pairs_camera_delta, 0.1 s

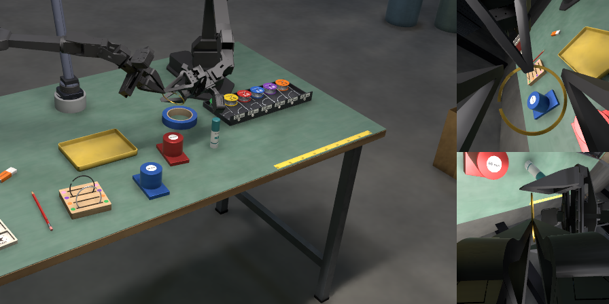R -183 -171 1873, 74 52 43, 38 -85 37, 1. L -172 -159 1885, -82 44 -36, -25 30 92, 66. Camera 1089, 8 -84 -54

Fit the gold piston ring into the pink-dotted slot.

R: position x=+0 y=+0 z=+0 rotation rx=-0.1 ry=+0.0 rz=+0.0 grip=-1 | L: position x=-1 y=+0 z=+0 rotation rx=+0.1 ry=-0.2 rz=+0.0 grip=-1
